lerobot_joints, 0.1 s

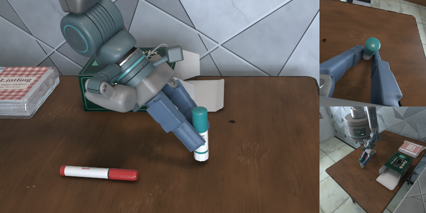R joints -20 58 106 -86 40 -23, 598 42 55, 37 -54 -75, -83 -56 -1, 24. Torso joints 240. Camera 255 -423 443, 45 75 -48, 83 -55 -8
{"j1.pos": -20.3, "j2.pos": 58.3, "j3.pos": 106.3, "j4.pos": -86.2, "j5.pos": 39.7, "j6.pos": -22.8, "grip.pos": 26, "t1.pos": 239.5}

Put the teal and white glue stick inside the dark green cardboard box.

{"j1.pos": -19.6, "j2.pos": 57.6, "j3.pos": 99.4, "j4.pos": -72.4, "j5.pos": 36.8, "j6.pos": -32.9, "grip.pos": 11, "t1.pos": 239.6}
